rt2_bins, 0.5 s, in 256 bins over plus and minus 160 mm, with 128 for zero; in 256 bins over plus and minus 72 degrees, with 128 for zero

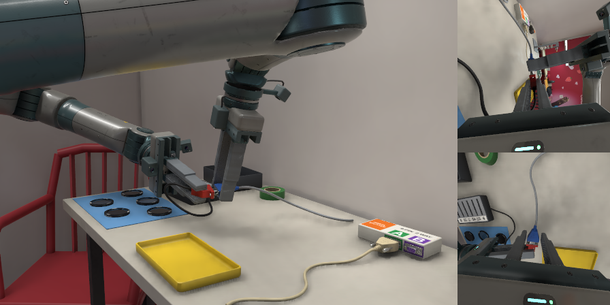R 618 -112 863, -5 25 -97, -36 -91 -21, 39. L 575 -92 861, -11 -97 -21, -4 -21 98, 15. Camera 75 -759 1082, 64 75 -17, 76 -65 0

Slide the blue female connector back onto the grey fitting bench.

0 127 128 130 128 120 126 255 128 128 128 128 128 128 253
